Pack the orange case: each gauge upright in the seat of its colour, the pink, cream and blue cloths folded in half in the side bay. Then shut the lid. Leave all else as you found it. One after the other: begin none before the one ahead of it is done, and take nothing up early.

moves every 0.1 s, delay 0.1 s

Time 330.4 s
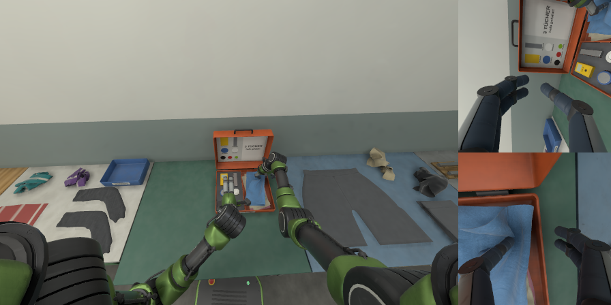C548 R562714386525595520597475501065t500458645i512540647m488540647e560641291 L499649336496521598501598479018t500518645i512483647m488483647e441658237

R511494499
R509494500
R506496500
hold
hold
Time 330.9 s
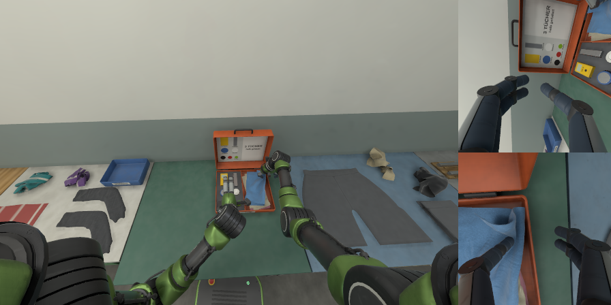C548 R566713387525595520597475501065t500458645i512540647m488540647e561641291 L499649336496521598501598479018t500518645i512483647m488483647e441658237

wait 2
R497499498
R495499498
R492500498
R492500498
R491501497
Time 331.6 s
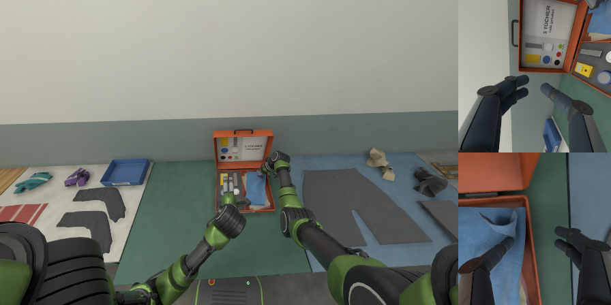C548 R564713386525595520597475501065t500458645i512540647m488540647e561642290 L499649336496521598501598479018t500518645i512483647m488483647e441658237

R491501497
R491501497
R491501497
R491500498
R491500498
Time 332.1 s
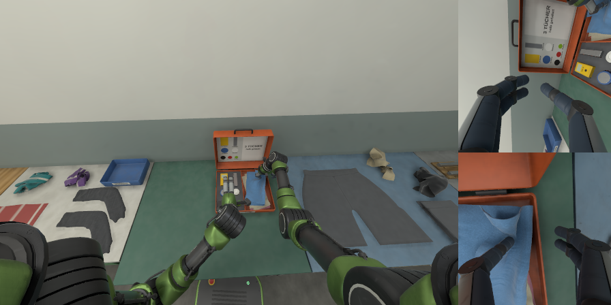C548 R561713386525595520597475501065t500458645i512540647m488540647e560642290 L499649336496521598501598479018t500518645i512483647m488483647e441658237

R491500498
R492501497
R494500498
hold
hold
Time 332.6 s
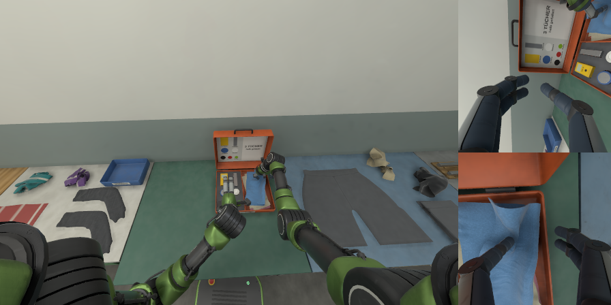C548 R558714385525595519597475501065t500458645i512540647m488540647e558643289 L499649336496521598501598479018t500518645i512483647m488483647e441658237

hold
R497499498
R494500497
R492500496
R491500496
R492500497
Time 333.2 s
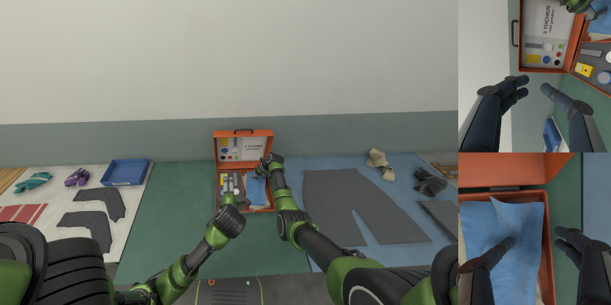C548 R557714385525595519597475501065t500458645i512540647m488540647e558643289 L499649336496521598501598479018t500518645i512483647m488483647e441658237

R491500497
R491500497
R491500496
R491500496
R491500496
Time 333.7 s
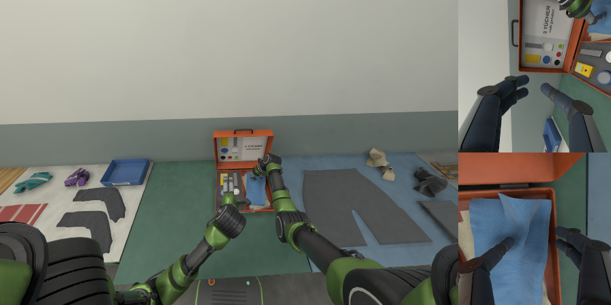C548 R553714384525595519597475501065t500458645i512540647m488540647e556644287 L499649336496521598501598479018t500518645i512483647m488483647e441658237

R491500496
R491500497
R491500497
R491500497
R491500496
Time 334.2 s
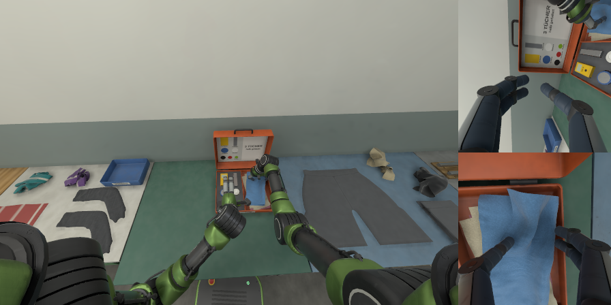C548 R550715383525595519597475501065t500458645i512540647m488540647e555644286 L499649336496521598501598479018t500518645i512483647m488483647e441658237

R492500496
R494500497
hold
hold
hold
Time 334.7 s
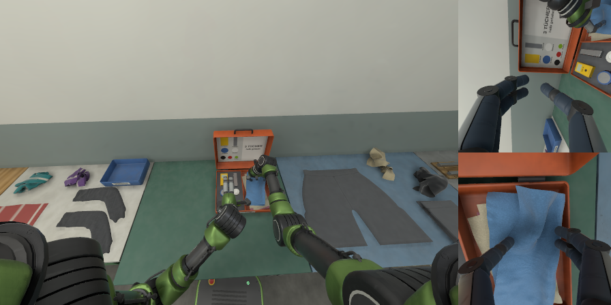C548 R547715382525595520597475501065t500458645i512540647m488540647e554645286 L499649336496521598501598479018t500518645i512483647m488483647e441658237

hold
R500497500
R501495500
R502493501
R503493502
R503494503
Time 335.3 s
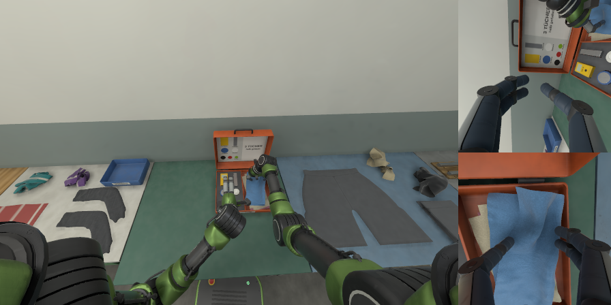C548 R548714382525595519597475501065t500458645i512540647m488540647e554645286 L499649336496521598501598479018t500518645i512483647m488483647e441658237

R504495504
R505497504
R505498504
R506499504
R505499504
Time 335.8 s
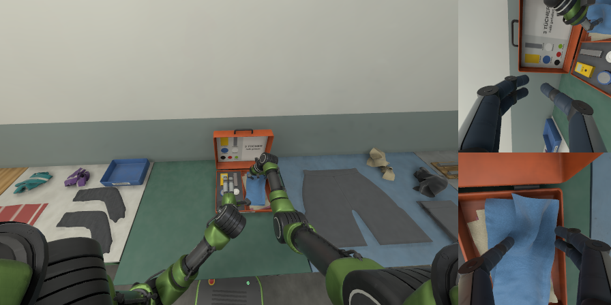C548 R549713384525595519597475501065t500458645i512540647m488540647e555644287 L499649336496521598501598479018t500518645i512483647m488483647e441658237

R506499504
R505499504
R506500504
R505500504
R505501503
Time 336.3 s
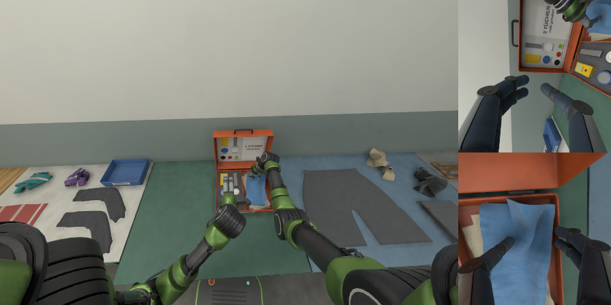C548 R552713386525595519597475501065t500458645i512540647m488540647e556642290 L499649336496521598501598479018t500518645i512483647m488483647e441658237

R504503502
R503504501
R502505500
R501506499
R500506498
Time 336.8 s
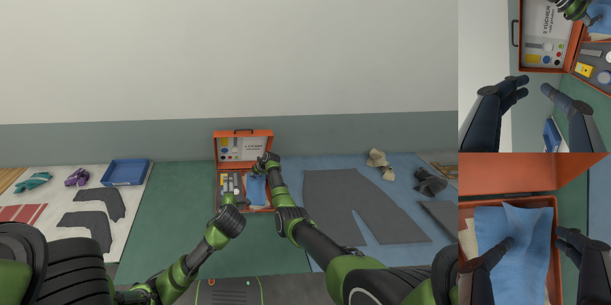C548 R553715387525595519597475501065t500458645i512540647m488540647e556641291 L499649336496521598501598479018t500518645i512483647m488483647e441658237

R498504498
R496503497
R494502495
R494501495
R493500495
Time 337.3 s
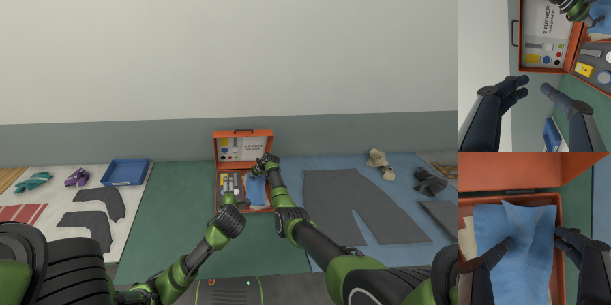C548 R552716386525595520597475501065t500458645i512540647m488540647e556641291 L499649336496521598501598479018t500518645i512483647m488483647e441658237

R493499495
R493499495
R493499495
R494499495
R496499496
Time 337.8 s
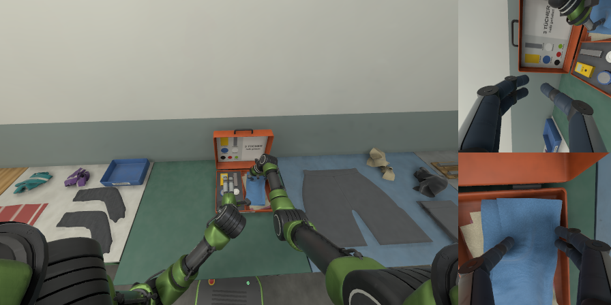C548 R549717385525595519597475501065t500458645i512540647m488540647e555643289 L499649336496521598501598479018t500518645i512483647m488483647e441658237

hold
R499499498
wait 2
R498499498
R497499497
R496499496
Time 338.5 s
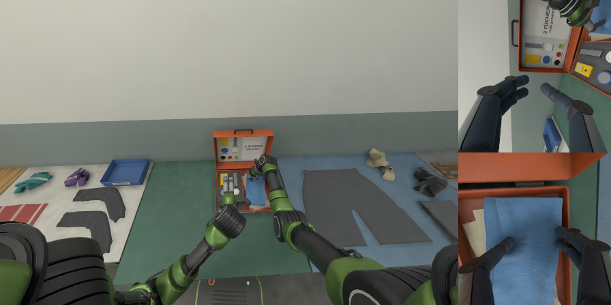C548 R548716384525595520597475501065t500458645i512540647m488540647e555643288 L499649336496521598501598479018t500518645i512483647m488483647e441658237

R496500495
R495500495
R495500495
R495499496
R495499496
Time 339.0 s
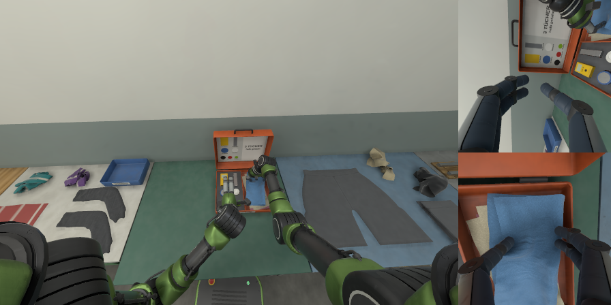C548 R547717383525595519597475501065t500458645i512540647m488540647e554644287 L499649336496521598501598479018t500518645i512483647m488483647e441658237

R495499496
R495499496
R497499496
hold
hold
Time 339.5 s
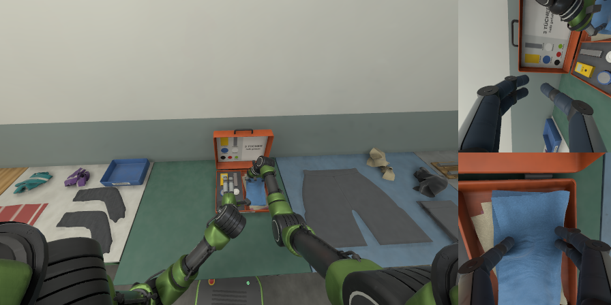C548 R545717382525595520597475501065t500458645i512540647m488540647e553645286 L499649336496521598501598479018t500518645i512483647m488483647e441658237

hold
hold
R500495499
R500490499
R500483499
R502478497
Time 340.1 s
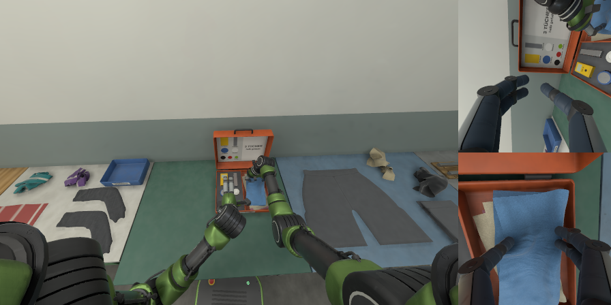C548 R545714381525595520597475501065t500458645i512540647m488540647e553645285 L499649336496521598501598479018t500518645i512483647m488483647e441658237

R507474493502499502500
R514472487504498503500
R523472480506497505500
R531474473507497505500
R536477469508497505500
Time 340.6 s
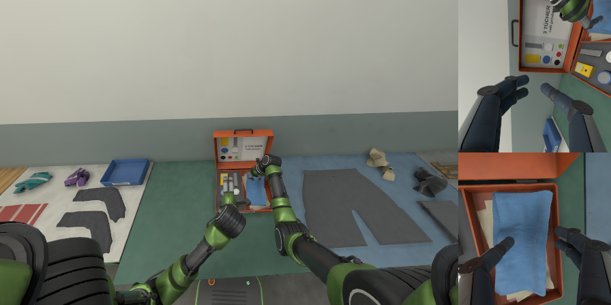C548 R551704376520595525598479503065t500458645i512540647m488540647e557650276 L499649336496521598501598479018t500518645i512483647m488483647e441658237

R539480466508497505500
R540484465509497504500
R540486465509497503500
R540489464509498503500
R540490464509498502500
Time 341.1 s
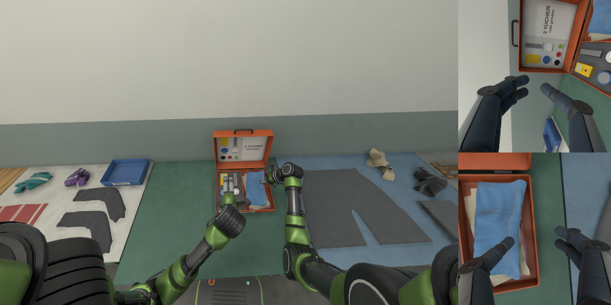C548 R566698364513592537599484504065t500458645i512540647m488540647e561656260 L499649337496521598501598479018t500518645i512483647m488483647e441658237

R540492463508499502500
R539493462509499502500
R538495461509499502500
R538496461509499502500
R537497460509499502500
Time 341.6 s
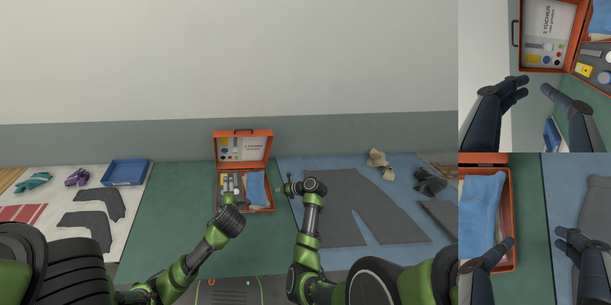C548 R580698361508587549599487506065t500458645i512540647m488540647e560661256 L498652346494521597501598479018t500518645i512483647m488483647e442661246

R537497460508499501500
R536497459508499501500
R535498459508499501500
R532499460508499501500
R528499464507499501500
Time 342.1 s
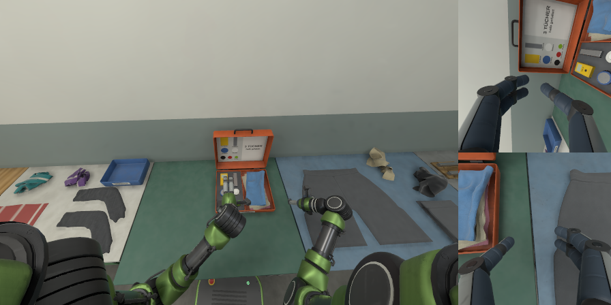C547 R595697345505581558599489507065t500458645i512540647m488540647e556661247 L498652346494521597501598479018t500518645i512483647m488483647e442661246

R524499469506499500500
R519499474505500500500
R515499479504500500500
R511499484
R507499490502500500500
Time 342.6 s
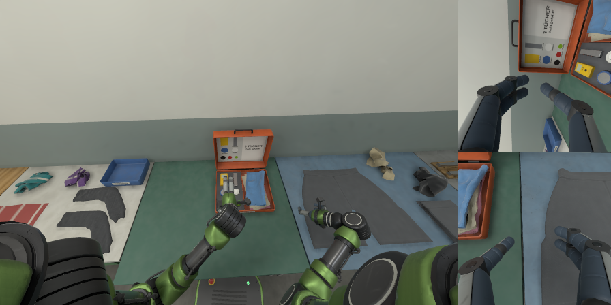C547 R603697336504577564599489507065t500458645i512540647m488540647e554661245 L498652346494521597501598479018t500518645i512483647m488483647e442661246

hold
hold
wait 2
R499497499 L499498499
R499492499e500493500 L499492499e499493500
R499483499e500485500 L499483499e499484500
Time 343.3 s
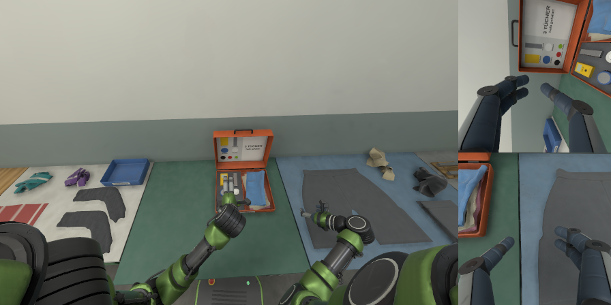C547 R604696335504576565599489507065t500458645i512540647m488540647e553661245 L498652346494521597501598479018t500518645i512483647m488483647e442661246

R499474499e500476500 L499474499e500476500
R499466499e501472501 L499467499e501472501
R499465499e501471501 L499465498e501471501
R500466499e501471501 L499466498e501471501
R500469499e500471500 L499470499e500471500
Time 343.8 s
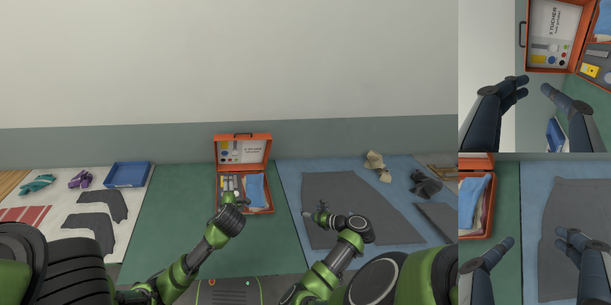C548 R603689326505576565599489505065t500458645i512540647m488540647e551654237 L497644339495521598501598479018t500518645i512483647m488483647e440654240

R500471499e500471500 L500471499e500471500
R499471499e500471500 L499471499e499471499
R499471499e500471500 L499471499e499471499
R499473499e500471500 L499474499e498471498
R499479499e499474500 L499480499e497474497
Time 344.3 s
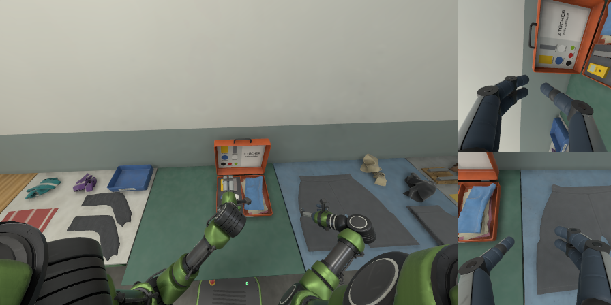C548 R606692328505576565599489505065t500458645i512540647m488540647e554657239 L500647341496521598501598479018t500518645i512483647m488483647e443657242

hold
hold
hold
hold
L502498503t500503500i500498500m500497500
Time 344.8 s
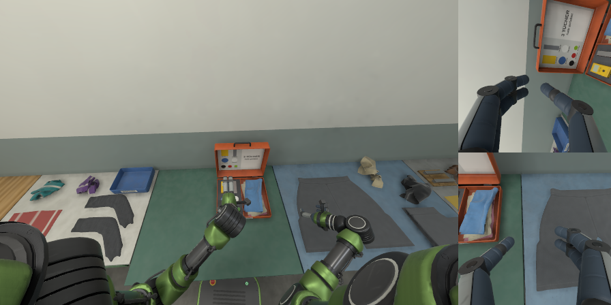C548 R605695325505576565599489505065t500458645i512540647m488540647e553660236 L499651339495521598501598479018t500518645i512483647m488483647e441660239

L504497508499500500500i500497500
L507497516498500499500
L510496523497500499500
L513496531496500500500
L516496537495500500500
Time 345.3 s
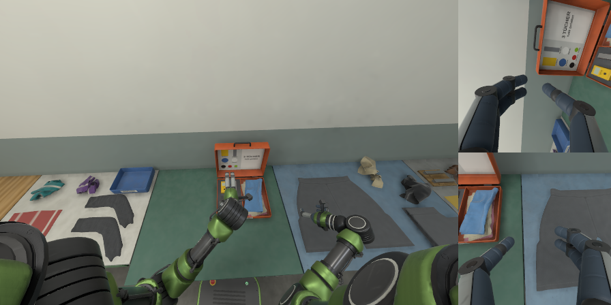C548 R605695325505576565599489505065t500458645i512540647m488540647e553660236 L502650346496524597502597476024t500521645i512480647m488480647e447660245

L517497541493500500500
L518496543493500499500
L517497543492500499500
L516497544492501499500
L516497544492501500500
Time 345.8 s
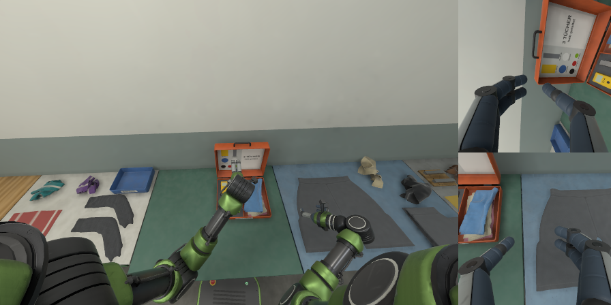C548 R605695325505576565599489505065t500458645i512540647m488540647e552660236 L509649362496533594502594467024t500521646i512480647m488480647e461657260

L516498544492500500500
L516498544492500500500
L516499544491500499500
L516500544490500499500
L515501544490500499500
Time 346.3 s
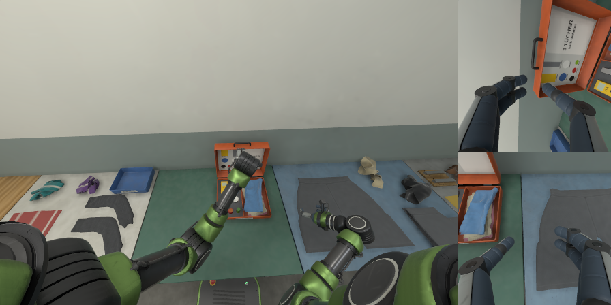C548 R605692328505576565599489505065t500458645i512540647m488540647e553656238 L516646383496544590502590456024t500521645i512480647m488480647e472646279

L514502544489500499500
L512503544489501499500
L510504542489501499500
L506505540489501499500
L504507536489500499500
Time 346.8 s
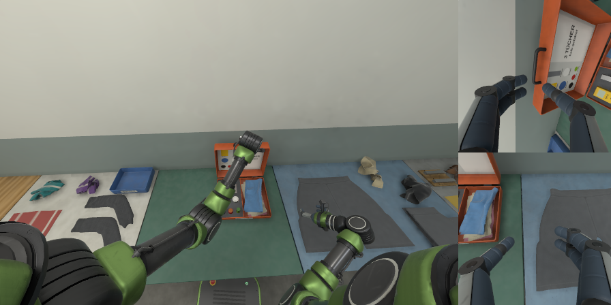C548 R605692328505576565599489505065t500458645i512540647m488540647e552656238 L521648398496556583503583444024t500521645i512480647m488480647e478637293

L501509532489500499500
L499511526490500500500
L497512522491500499500
L497511517492500499500
L497510514493500499500
